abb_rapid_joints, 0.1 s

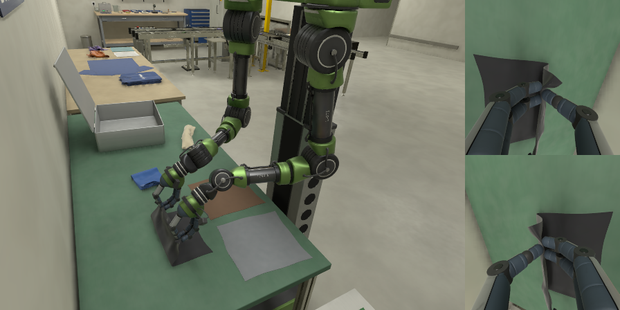R joints -37 -7 97 -50 -45 -121, 497 -18 88, 39 0 -92, -92 0 -39, 0, tips 0 -7 142, 12 8 145, -12 9 145. L joints -15 -17 106 -33 -32 -142, 491 160 88, 38 3 -92, 92 6 38, 0, tips 0 7 142, 12 -9 145, -12 -7 145. Torso joints 738. Base. Camera 682 833 817, -42 -75 -51, -88 46 4
T_ROB_R: MoveAbsJ [-37.5,-7.2,97.5,-49.6,-45.2,-121.1], vmax, fine, tool0;
T_ROB_R: g_MoveTo 0.0;
T_ROB_R: Set_thumb [0.0,-7.4,142.2];
T_ROB_R: Set_index [11.5,7.7,144.6];
T_ROB_R: Set_middle [-11.5,9.0,145.1];
T_ROB_L: MoveAbsJ [-15.4,-17.0,106.2,-33.1,-32.3,-142.4], vmax, fine, tool0;
T_ROB_L: g_MoveTo 0.0;
T_ROB_L: Set_thumb [0.0,7.4,142.2];
T_ROB_L: Set_index [11.5,-9.4,145.1];
T_ROB_L: Set_middle [-11.5,-7.2,144.9];
Set_torso [737.8];
Set_base [0.0,0.0,0.0];

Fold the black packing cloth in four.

T_ROB_R: MoveAbsJ [-41.8,-11.5,97.3,-63.1,-43.9,-106.9], vmax, fine, tool0;
T_ROB_R: Set_thumb [0.0,6.2,135.4];
T_ROB_R: Set_index [11.5,-3.0,140.2];
T_ROB_R: Set_middle [-11.5,-3.6,139.6];
T_ROB_L: MoveAbsJ [-18.1,-22.1,105.8,-51.5,-26.0,-122.9], vmax, fine, tool0;
T_ROB_L: Set_thumb [0.0,-5.9,135.6];
T_ROB_L: Set_index [11.5,2.9,139.9];
T_ROB_L: Set_middle [-11.5,3.5,139.5];
Set_base [0.0,0.1,0.0];
